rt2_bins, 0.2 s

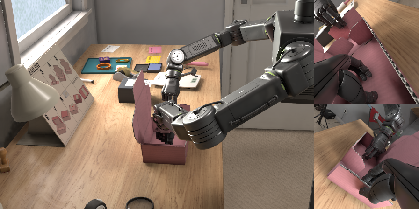R 483 -188 820, 1 12 -99, 3 99 12, 0, tips 13 35 103, 20 44 105, 5 45 105, -8 34 48, -18 34 44. L 466 28 766, -1 9 -100, -22 97 9, 29, tips 12 -19 104, 20 -59 105, 5 -61 105, -8 -34 56, -18 -33 50. Base. Camera 227 1391 1590, 18 -89 -43, -98 -19 -2

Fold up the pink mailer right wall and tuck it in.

0 128 138 138 110 129 128 255 128 128 129 128 128 128 128 128 128 127 129 127 128 128 128 128 128 128 128 128 128 126 128 128 128 127 128 128 128 129 128 128 128 128 128 128 128 128 128 128
